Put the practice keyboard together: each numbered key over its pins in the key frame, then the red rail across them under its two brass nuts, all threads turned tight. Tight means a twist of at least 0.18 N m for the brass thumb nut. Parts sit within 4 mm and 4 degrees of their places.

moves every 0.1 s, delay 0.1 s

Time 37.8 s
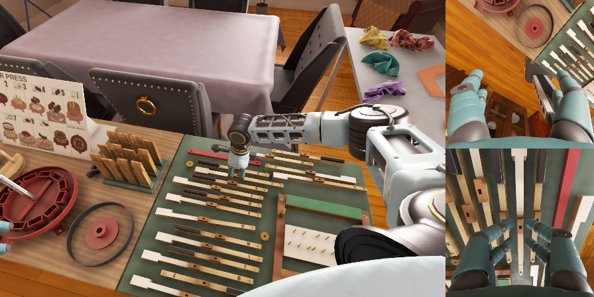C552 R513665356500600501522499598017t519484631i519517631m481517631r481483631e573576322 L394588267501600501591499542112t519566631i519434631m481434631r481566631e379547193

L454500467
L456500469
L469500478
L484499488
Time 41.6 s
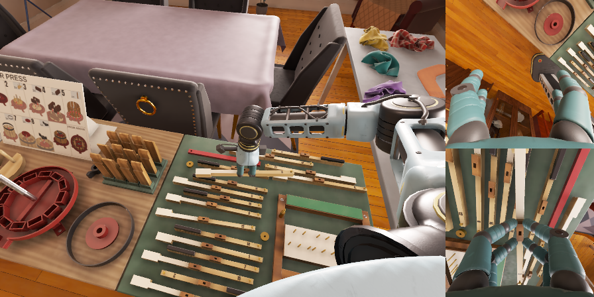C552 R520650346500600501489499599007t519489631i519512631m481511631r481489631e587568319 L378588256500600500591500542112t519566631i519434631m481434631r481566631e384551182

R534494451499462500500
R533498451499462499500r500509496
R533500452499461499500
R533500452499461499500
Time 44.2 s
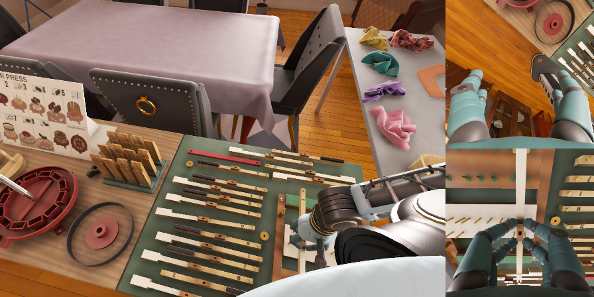C552 R556656296500600501402500519007t519489631i519513631m481512631r481489631e615552291 L378588257500600500591500542112t519566631i519434631m481434631r481566631e383551183

R501505499
R501505499
R501505500
hold
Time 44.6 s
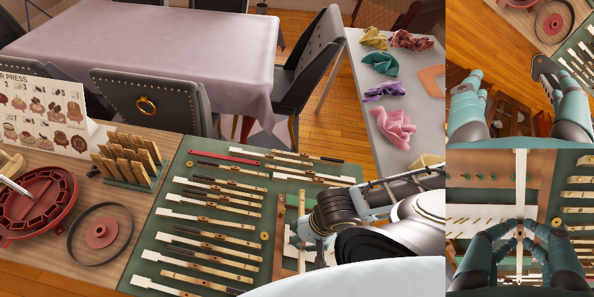C552 R556657296500600501402500519007t519489631i519513631m481512631r481489631e614553292 L378588257500600500591500542112t519566631i519434631m481434631r481566631e383551183

R500501499
hold
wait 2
R500503499
R500506499500501500500
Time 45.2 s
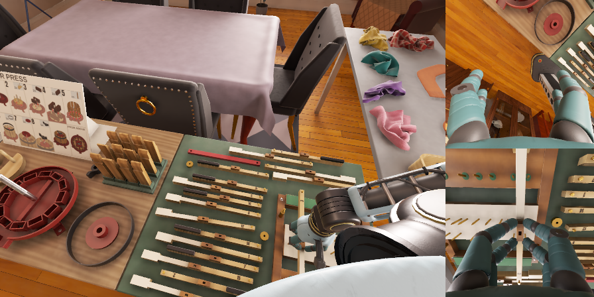C552 R556658296500600501402500519007t519489631i519513631m481512631r481489631e614553292 L378588257500600500591500542112t519566631i519434631m481434631r481566631e383551183

R500510498
R501511498
R501512498
R501511499
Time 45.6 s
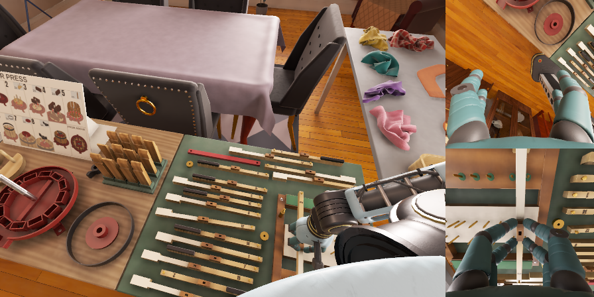C552 R556661295500600500402500519007t519489631i519513631m481512631r481489631e613556294 L378588257500600500591500542112t519566631i519434631m481434631r481566631e383551183

R500509499
R500505500
hold
hold
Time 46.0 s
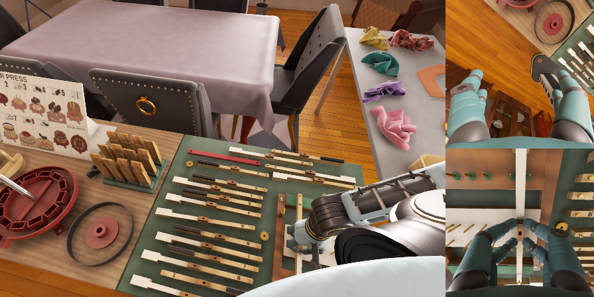C552 R556664295500600500402500519007t519489631i519513631m481512631r481489631e612557295 L378588257500600500591500542112t519566631i519434631m481434631r481566631e383551183

R501500499
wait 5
R500501499
hold
hold
Rt499505498i501491496m501493497r501507497
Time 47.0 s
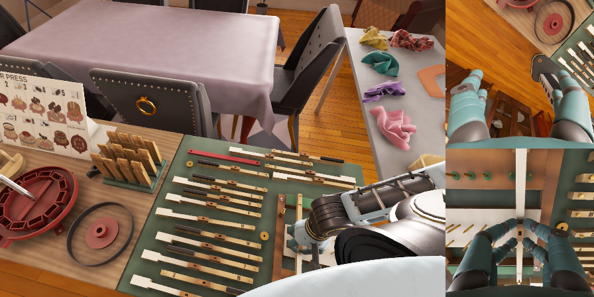C552 R556664295500600500402500519007t518489631i519512631m481511631r481489631e612557295 L378588257500600500591500542112t519566631i519434631m481434631r481566631e383551183

Ri501490496m501492497r501508497
Rt499506497i501489495m501491496r501509496
Ri501489495m501491496r501509496
Ri501489496m501491497r501509496
Rt500504499i501493498m501495499r501506498
Ri501492497m501494498r501507497
Rt500505498i501491496m501493497r501508497
Rt500506498i501490496m501491497r501509497
Rt500507497i501489496m501491496r501509496
Ri501489496m501491497r501509496
Rt500503499i500495498m500496498r500505498
Rt500499500i500500499m500501500r500499500
Rt500498500i500502500m500502500r500498500
Rt500496500i500504500m500504500r500496500
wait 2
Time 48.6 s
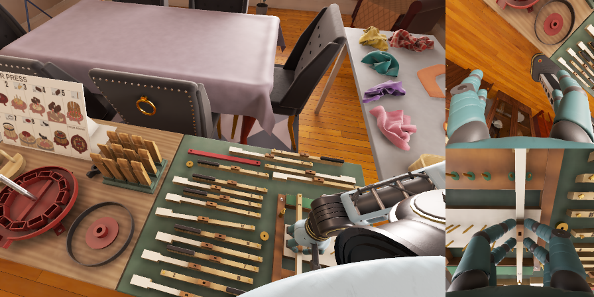C552 R556664295500600500402500519015t518485631i519516631m481515631r481485631e612557295 L378588257500600500591500542112t519566631i519434631m481434631r481566631e383551183

Rt500498500i500501500r500498500
Rm500501500
R500497500
R500493500
R500488500
R499483499
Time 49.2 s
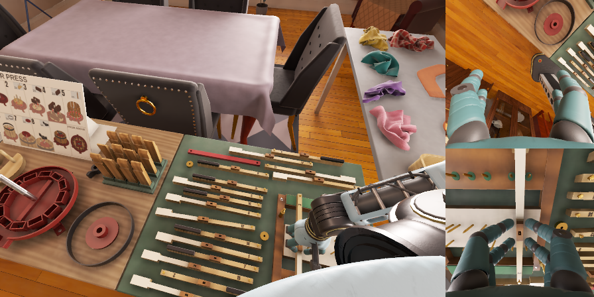C552 R556663295500600500402500519016t518484631i519516631m481516631r481484631e613556295 L378588257500600500591500542112t519566631i519434631m481434631r481566631e383551183

R488483498500502500500
R472487495500507500500
R455492491500514500500e478528530
R443496484500522500500
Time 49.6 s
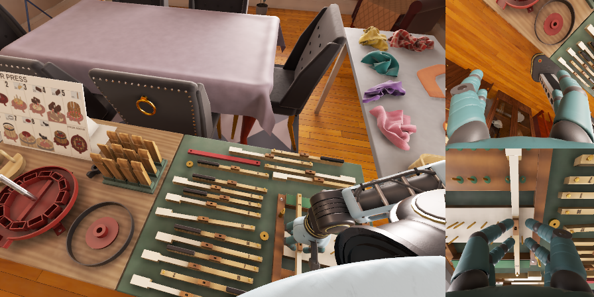C551 R550658295500600501403500524017t518484631i519516631m481516631r481484631e610559298 L378588257500600500591500542112t519566631i519434631m481434631r481566631e383551183

R440498479500529500500
R442499473500534500500
R446499471500537500500
R448500472500538501500
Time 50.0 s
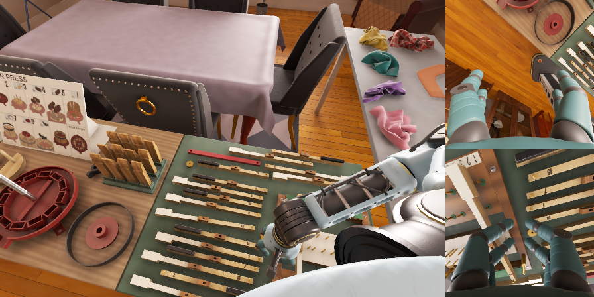C552 R531657287501600500416501555017t518484631i519516631m481516631r481484631e595575310 L378588257500600500591500542112t519566631i519434631m481434631r481566631e384551182

R448500474500539501500
R448500477500539501500
R447499479500539501500e448541497
R447499479501539501500e448538492
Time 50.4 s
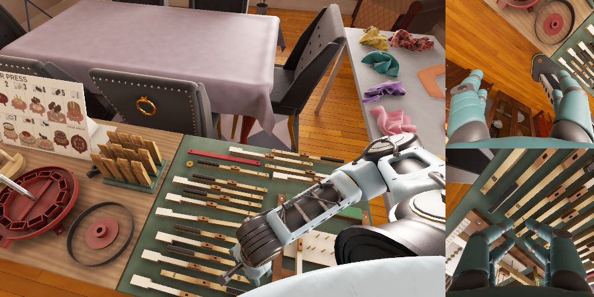C552 R510657278501600500455501589017t518484631i519516631m481516631r481484631e577591311 L378588256500600500591500542112t519566631i519434631m481434631r481566631e384551183

R446500479501539501500e446536486
R444500478501538501500e446534480
R445502478500534501500e448530476
R448506479500529501500e451524474
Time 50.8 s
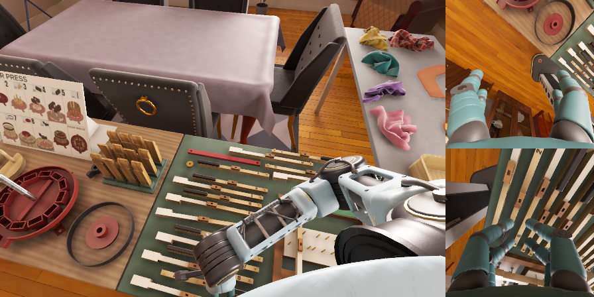C552 R491658270501600500498500600017t518484631i519516631m481516631r481484631e558603305 L378588256500600500591500542112t519566631i519434631m481434631r481566631e384551183

R456512482500523501500e460518476
R467518487501517502500
R479520492501510502500
R490518496
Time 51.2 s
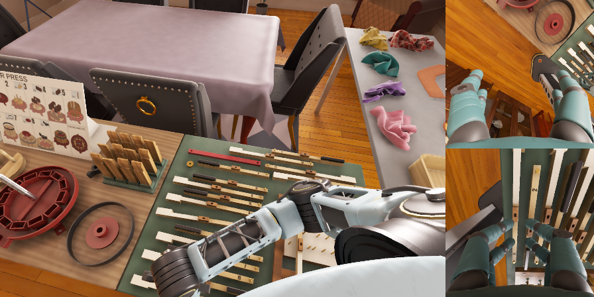C552 R479662266501600500520500598017t518484631i519516631m481516631r481484631e547608298 L378588257500600500591500542112t519566631i519434631m481434631r481566631e384551183

R497513499500501501500
hold
R501503500
hold
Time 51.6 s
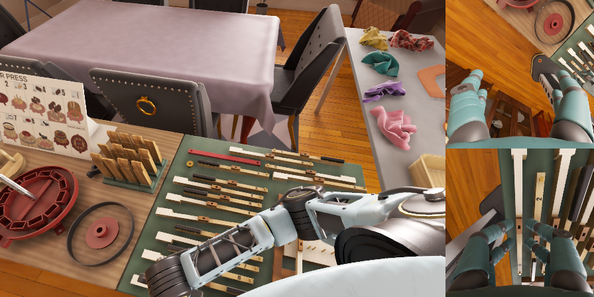C552 R476666265500600500522500597017t518484631i519516631m481516631r481484631e546609297 L378588257500600500591500542112t519566631i519434631m481434631r481566631e384551183

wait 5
R502499500
hold
hold
hold
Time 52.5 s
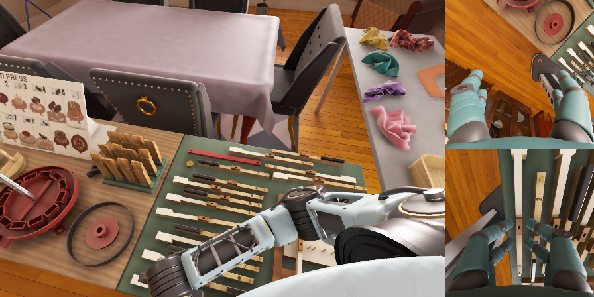C552 R477666265500600500522500598017t518484631i519516631m481516631r481484631e546609297 L378588257500600500591500542112t519566631i519434631m481434631r481566631e384551183

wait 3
R501506499500501500500
R501511498
R501515497
R501513498t500505500i500496500m500495500r500504500
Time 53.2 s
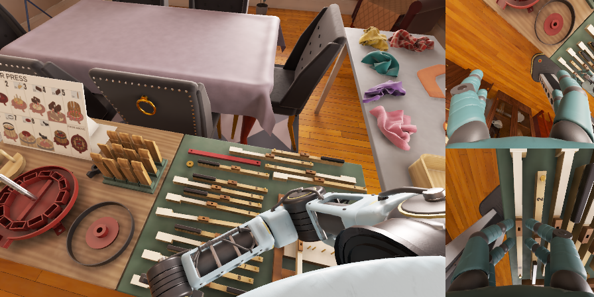C552 R477669265501600500523500597017t518484631i519516631m481516631r481484631e546609296 L378588257500600500591500542112t519566631i519434631m481434631r481566631e384551183

R501510499
Ri500496500r500504500
R501502500t500505500i500496500m500495500r500504500
Rt500499500i500498500m500501500r500504500
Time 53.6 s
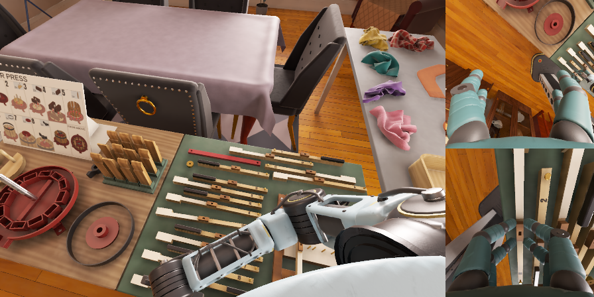C552 R477672265500600500523500597009t518488631i519513631m481512631r481488631e546610295 L378588257500600500591500542112t519566631i519434631m481434631r481566631e384551183

Rt500501499m500498499r500501499
Rt500504498i500493497m500493497r500506497
Rt500507497i500490496m500489496r500509496
R501499499
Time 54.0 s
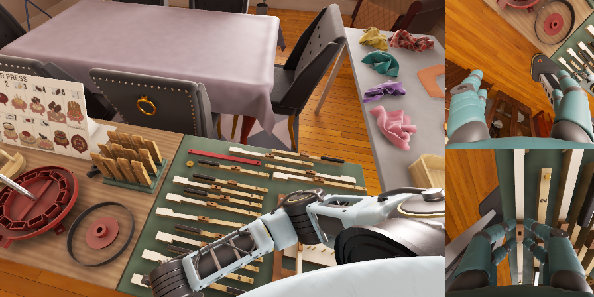C552 R477672265500600500523500597007t518488631i519512631m481512631r481488630e546610295 L378588257500600500591500542112t519566631i519434631m481434631r481566631e384551183

R501491499
R502481500t500504499i500494498m500494498r500505498
R507466501e503494510
R516456503500499500500
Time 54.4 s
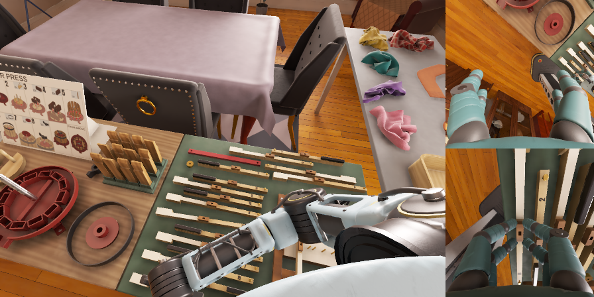C552 R477666265500600500523500597007t518488631i519512631m481511631r481488630e547609296 L378588257500600500591500542112t519566631i519434631m481434631r481566631e384551183

R537458508500493500500t500505498i500493497m500493497r500507498
R557468513500485500500i500491497m500492497
R572482517500476500500t500506498i500490496m500491496r500509497e563474527
R575492519500470499500e568465526
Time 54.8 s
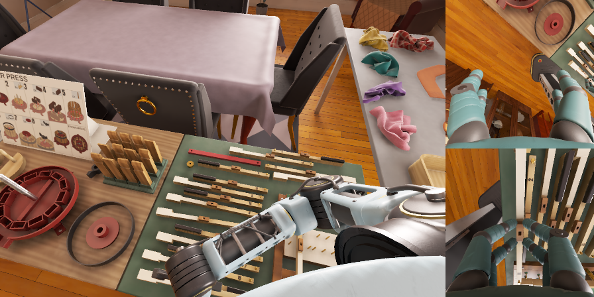C552 R493654269499600500509500600007t519489631i519512631m481511631r481488631e561604304 L378588257500600500591500542112t519566631i519434631m481434631r481566631e384551183

R569498522500464499500e563458523
R559500526500460498500
R549500535500458499500
R545500543500459499500
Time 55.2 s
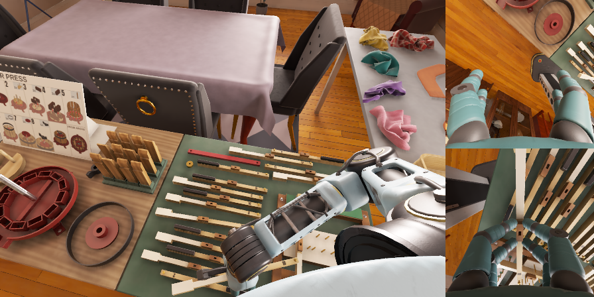C552 R515654279499600500459500591007t519489631i519512631m481511631r481489631e582589311 L378588256500600500591500542112t519566631i519434631m481434631r481566631e384551183

R549500547500462499500
R558500546500465499500
R568499539500469499500
R575499531500472500500
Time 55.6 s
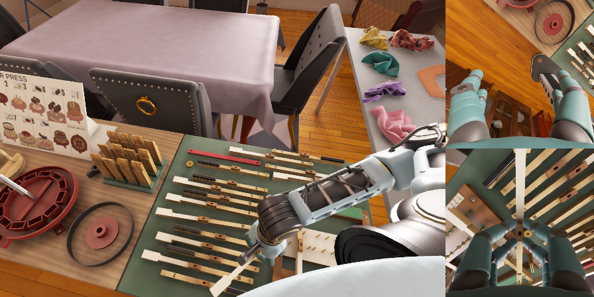C552 R535654295500600500426500567007t519489631i519512631m481511631r481489631e601569306 L378588256500600500591500542112t519566631i519434631m481434631r481566631e384551182

R579499521501474500500
R581499512501475500500
R577499502501476499500
R571500493500478499500
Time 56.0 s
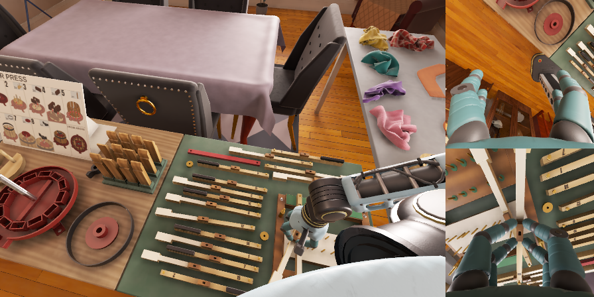C552 R561654299499600500410499543007t519489631i519512631m481511631r481489631e615549289 L378588257500600500591500542112t519566631i519434631m481434631r481566631e383551183

R558500486500481499500e509462463
R546500481500483499500
R532500480500487499500
R522502480500490499500
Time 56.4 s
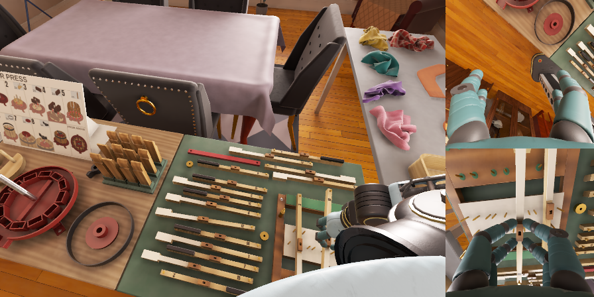C552 R576654293500600500403500525007t519489631i519512631m481511631r481489631e618537278 L378588257500600500591500542112t519566631i519434631m481434631r481566631e383551183

R514503486t500505498i500492496m500493497r500507497
R509503492t500504498i500493497m500495498r500506497
R506502496
Rr500506498
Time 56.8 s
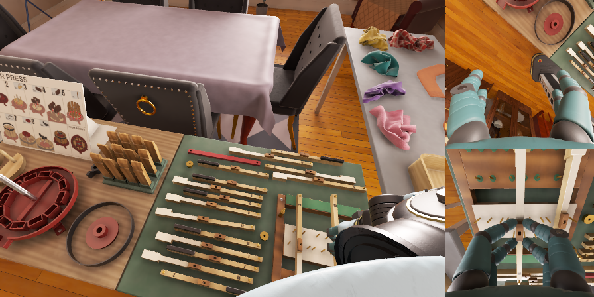C552 R580655291500600500402500522007t519489631i519512631m481511631r481489630e618535277 L378588257500600500591500542112t519566631i519434631m481434631r481566631e383551183

Rt500504499
hold
hold
hold
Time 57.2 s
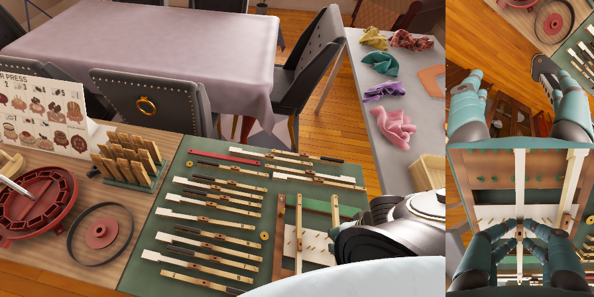C552 R580655290500600500402500522007t519488631i519512631m481511631r481488631e618535277 L378588257500600500591500542112t519566631i519434631m481434631r481566631e383551183

hold
R499500500
hold
hold
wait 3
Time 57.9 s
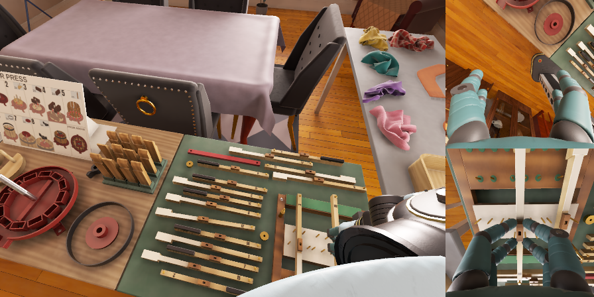C552 R579655291500600500402500522007t519488631i519512631m481511631r481488631e618535277 L378588257500600500591500542112t519566631i519434631m481434631r481566631e383551183

hold
R500502500499499499500
R500504500499498499500
R500506500499498499500
R500506500
R500505500
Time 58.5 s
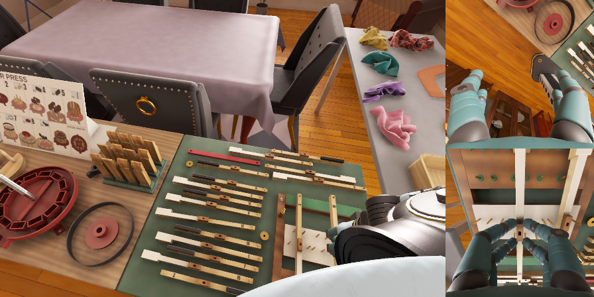C552 R579657291501600499402501520007t519488631i519512631m481511631r481488631e618537279 L378588257500600500591500542112t519566631i519434631m481434631r481566631e383551183

R501504500
hold
R500501499
hold
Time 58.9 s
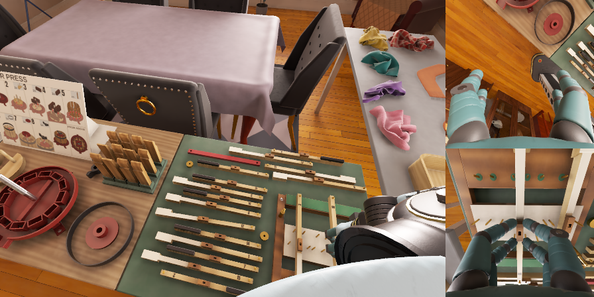C552 R579658291501600499402502520007t519488631i519512631m481511631r481488631e618538280 L378588257500600500591500542112t519566631i519434631m481434631r481566631e383551183

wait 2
R500503499500500499500
R500507499
R500511499501500499500
R500512499
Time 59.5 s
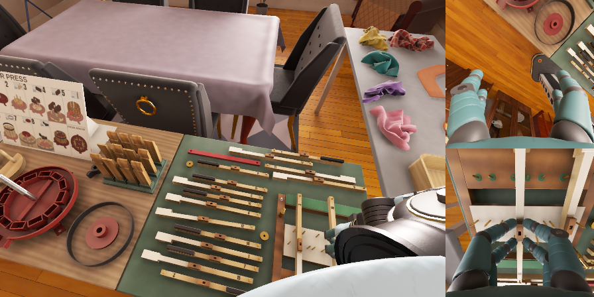C552 R579660291502600499402502520007t519488631i519512631m481511631r481488631e618540281 L378588257500600500591500542112t519566631i519434631m481434631r481566631e383551183

R500512498
R500511499
R501508499
R501505499
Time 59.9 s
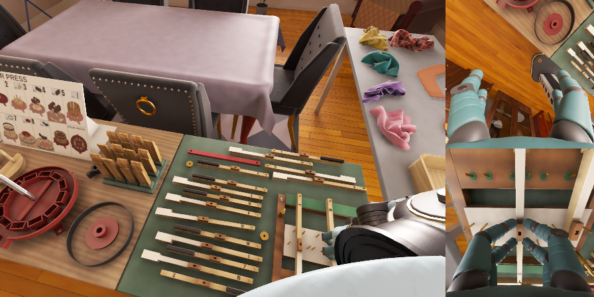C552 R579664290502600500402502520007t519488631i519512631m481511631r481488631e617544284 L378588257500600500591500542112t519566631i519434631m481434631r481566631e383551183

R500502499
R500501499
Rt500505498m501494498r501507497
Ri501492497m501493498r501508497
Rt500506497i501491496m501492497r501509496
Rt500504498i500493497m500494498r500507497
Rt500501499i500498499m500498499r500502499
Rt500499500i500501500m500501500r500499500
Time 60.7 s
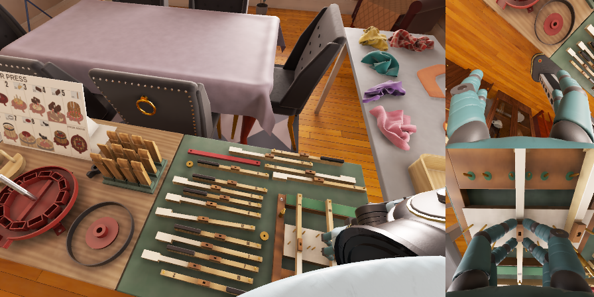C552 R579664290502600500402502520007t519489630i519512630m481511631r481489630e617544284 L378588257500600500591500542112t519566631i519434631m481434631r481566631e383551183

Rt500497500i500503500m500504500r500497500
Rt500497500i500504500r500496500
Rt500497500i500503500r500497500
Ri500501500m500502500
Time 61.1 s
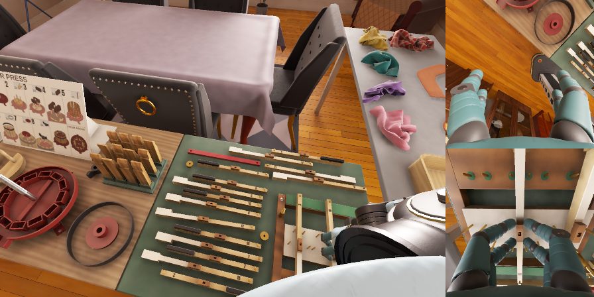C552 R579665290502600500402502520013t519486631i519515631m481514631r481486631e617544284 L378588257500600500591500542112t519566631i519434631m481434631r481566631e383551183

R500496500i500501500
R500491500
R498484499m500501500r500499500
R494481499500501500500t500499500
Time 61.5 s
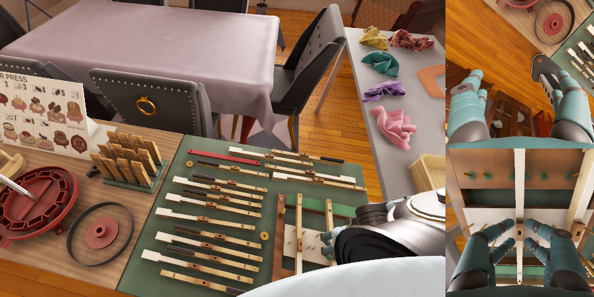C552 R579662290503600500402503520016t519484631i519516631m481516631r481484631e617542282 L378588257500600500591500542112t519566631i519434631m481434631r481566631e383551183

R478483502500505500500
R460489505500511500500
R441494509500519500500
R430498511500525500500
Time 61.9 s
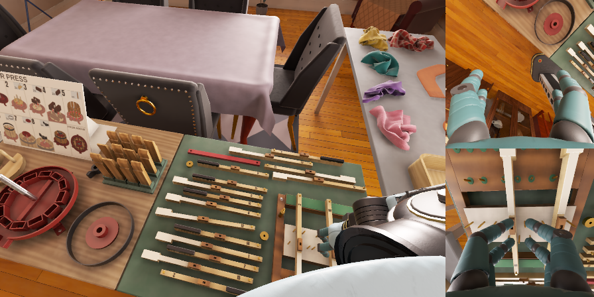C551 R570658292503600500404503527017t519483631i519516631m481516631r481483631e617546286 L378588257500600500591500542112t519566631i519434631m481434631r481566631e383551183

R424499506500530501500
R424499499501532501500
R427499489501535501500e457553548
R431499481501537501500e450552542
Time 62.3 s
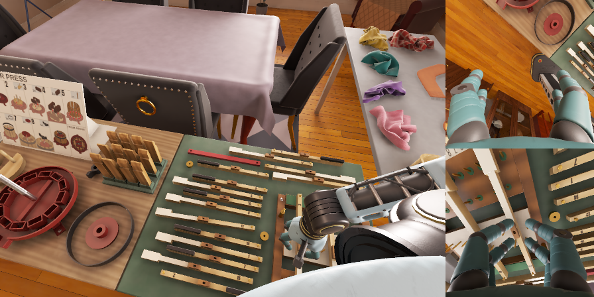C552 R542657292502600499422502563017t519483631i519516631m481516631r481483631e606564302 L378588257500600500591500542112t519566631i519434631m481434631r481566631e383551182

R435500479501540501500e447549535
R437500480501541501500
R436500485501541501500
R434499489501540501500
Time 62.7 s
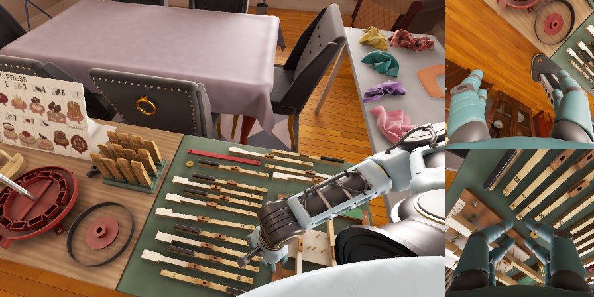C552 R520657286502600499460501591017t519483631i519516631m481516631r481483631e587581312 L378588256500600500591500542112t519566631i519434631m481434631r481566631e384551183

R431499492501539501500
R429500493501537502500e436536499
R432503494501532502500
R438507494501526502500
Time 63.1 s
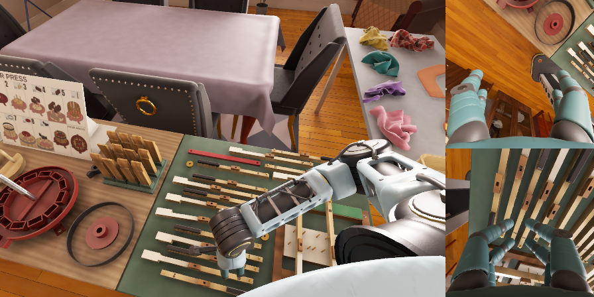C552 R496658283501600500503500600017t519483631i519516631m481516631r481483631e565595312 L378588256500600500591500542112t519566631i519434631m481434631r481566631e384551182

R451514495500519501500
R465520497500513501500
R481521498
R492517500501503502500
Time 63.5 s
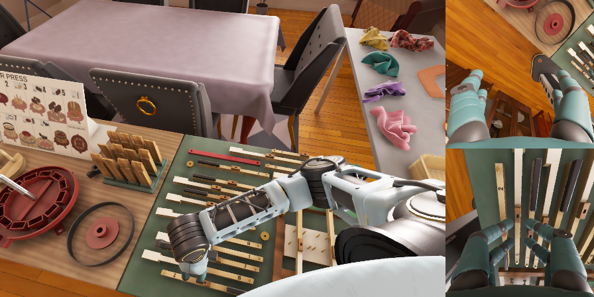C552 R482663282502600499521500598017t519483631i519516631m481516631r481483631e553601308 L378588256500600500591500542112t519566631i519434631m481434631r481566631e384551183

R499510500
hold
hold
hold
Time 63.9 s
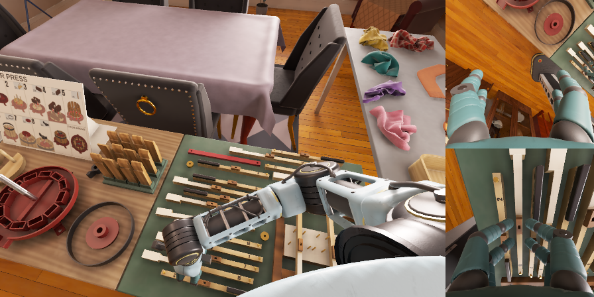C552 R480666282500600500522500598017t519483631i519516631m481516631r481483631e552602307 L378588256500600500591500542112t519566631i519434631m481434631r481566631e384551183

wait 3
R502500500
hold
R502500500
hold
hold
R502505499
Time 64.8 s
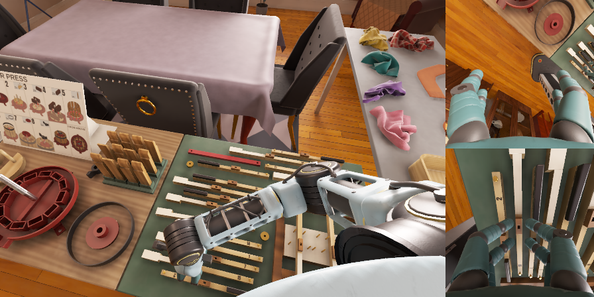C552 R481666282500600500522500598017t519483631i519516631m481516631r481483631e553602307 L378588256500600500591500542112t519566631i519434631m481434631r481566631e384551183

R501511498
R501515498
R501514498t500504500i500496500m500495500r500504500
R501510499
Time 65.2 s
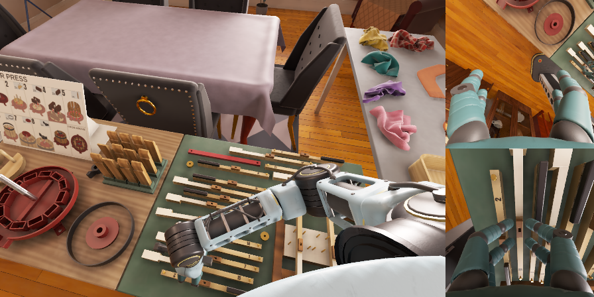C552 R481671282500600500522500598014t519485631i519515631m481515631r481485631e552603306 L378588256500600500591500542112t519566631i519434631m481434631r481566631e384551183

Rr500504500e498499501
R501502500t500504500i500496500m500495500r500504500 Le500503502
Rt500504500i500496500m500498500r500504500
Rt500499500i500501500m500501500r500504500
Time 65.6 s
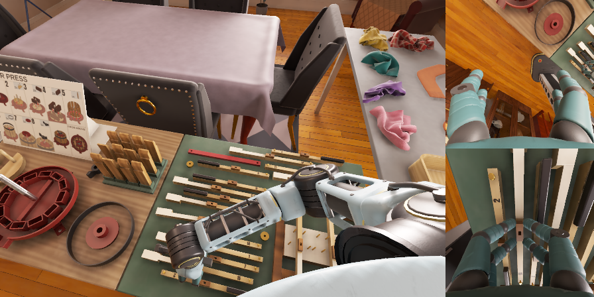C552 R481671282500600500522500598009t519488631i519513631m481512631r481488631e552602306 L378587257500600500591500542112t519566631i519434631m481434631r481566631e384552183

Rt500502499i500496499m500495498r500504499
Rt500505497i500491496m500490495r500508496
R501499500t500505498i500491496m500490496
R501491499t500503499i500494498m500494498r500505498
R503481499500499500500t500503499i500495498
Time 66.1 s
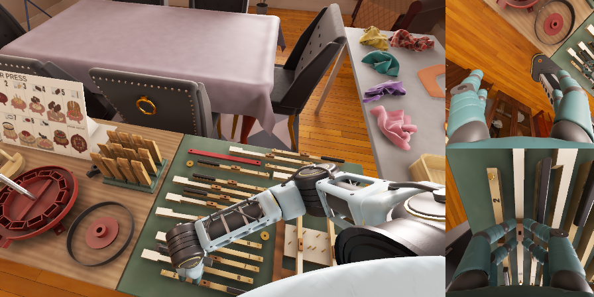C552 R481671282500600500522500598007t519488630i519512630m481510630r481490630e552602307 L378587256500600500591500542112t519566631i519434631m481434631r481566631e384552183

R509467500500497500500
R519457501500493500500r500505498e516485514
R540458501500486500500t500504499i500494498m500494498r500506498e534478517
R560467502500480500500t500505498i500493497m500493497r500507497e552472516
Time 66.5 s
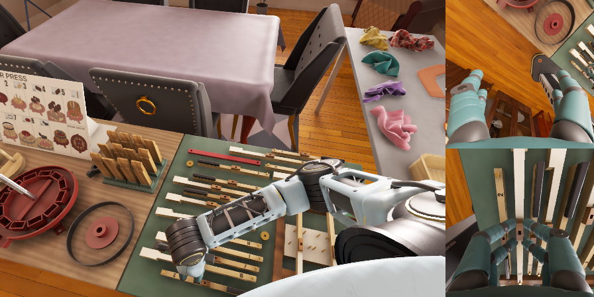C552 R486658282499600500515500599008t519488630i519512631m481510631r481489631e558599311 L378588256500600500591500542112t519566631i519434631m481434631r481566631e384552183

R575482502500474499500i500492497m500492497r500508497e566467511
R579492504500470499500e571462505
R574498511500465499500m500493497
R567499520499462499500i500491496
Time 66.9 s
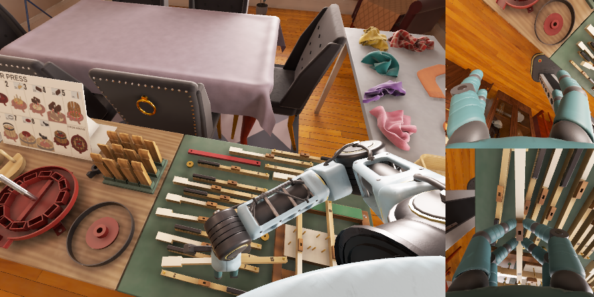C552 R511654284499600501481499598007t519488630i519512631m481507629r481493629e581586313 L378588256500600500591500542112t519566631i519434631m481434631r481566631e383552183

R564500529499461499500t500505498m500498499
R565500534500463499500m500495498
R570500531500467499500
R576499523500471499500
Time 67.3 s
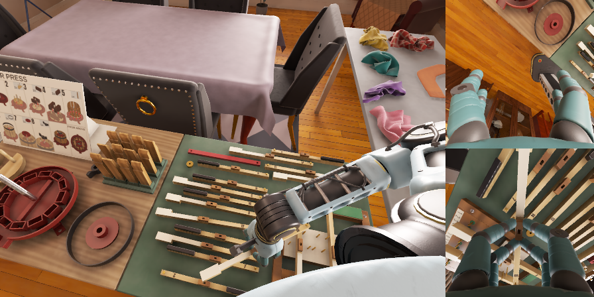C552 R533654295499600500441500581007t519488630i519512630m481507629r481493629e602568306 L378588256500600500591500542112t519566631i519434631m481434631r481566631e384552182

R581499513500473499500
R584500503501474500500
R583500492501474500500
R580499483501474499500e516444446
